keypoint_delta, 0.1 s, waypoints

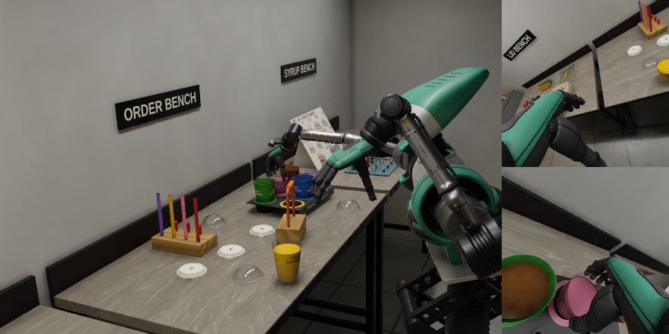R 74 632 2218, 1 100 1, -61 0 79, 78, tips 14 2 124, 21 94 125, 4 95 126, -13 92 121, -27 91 108. L 187 384 1159, 0 100 0, 99 0 -13, 96, tips 15 12 123, 21 -106 124, 4 -106 125, -13 -107 122, -28 -104 102. Base. Camera 751, -1 26 97, 100 5 0

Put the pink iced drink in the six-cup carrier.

R500500500490500512509500488t499528498i500485501m502491500r500496500l500501500 L501501500500499500500499500 B500500500
